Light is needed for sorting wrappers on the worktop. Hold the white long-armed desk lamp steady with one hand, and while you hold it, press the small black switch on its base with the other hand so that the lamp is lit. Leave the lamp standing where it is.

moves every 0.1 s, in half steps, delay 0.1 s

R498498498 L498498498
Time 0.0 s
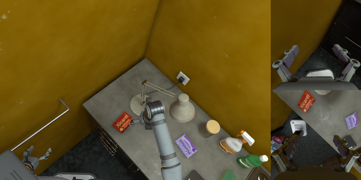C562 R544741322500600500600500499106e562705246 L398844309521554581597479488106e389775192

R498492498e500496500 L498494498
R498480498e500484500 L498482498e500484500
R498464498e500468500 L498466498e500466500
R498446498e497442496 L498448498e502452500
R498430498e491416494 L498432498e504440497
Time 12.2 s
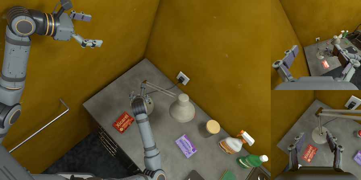C562 R541756370514574565598500479070e554745261 L483640374583542537540500409106e409679308

R499558496e496566503 L497560496e502560500
R499556496e496564503 L497558495e500556498
R497554496e497564505 L497556495e499552496
R497556496e495564505 L495556495e500554498
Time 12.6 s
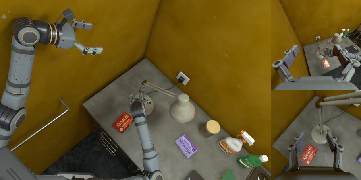C562 R541765370514574565598500479070e555752261 L483648374583542537540500409106e410687308

R497554496e495564505 L495556497e500554498
R499552496e497562505 L495554497e500552498
R499554496e496562503 L495556497e500554498
R499552496e497562505 L497554495e500552498
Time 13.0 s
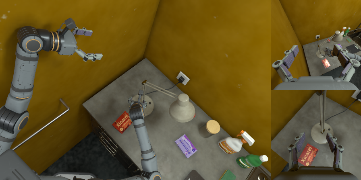C562 R541775370514574565598500479070e554763261 L483658374583542537540500409106e410698308

R497556496e496564503 L497556495e500556498
R497552496e497564505 L497554495e500552498
R497554496e497564505 L497556495e500554498
R499554496e497564505 L497556496e499552496
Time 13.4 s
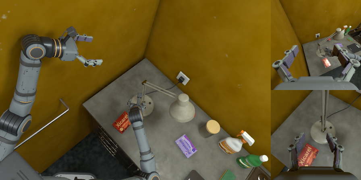C562 R541783370514574565598500479070e554772261 L483667373583542537540500409106e410706308

R499556496e496566503 L495558497e500556498
R499556496e496566503 L495558497e500556498
R499558496e496566503 L495560495e500558500
R497558496e496568503 L497560495e500560498
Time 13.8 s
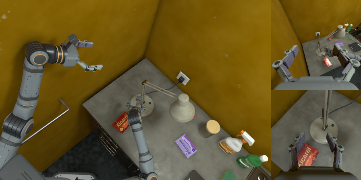C562 R541791370514574565598500479070e555779261 L483675374583542537540500409106e409713308

R497558496e496568503 L497560495e500558498
R497554496e495566505 L497554496e499548494
R500544498e496562509 L497546496e496536489
R500532498e495548507 L497532496e496524489
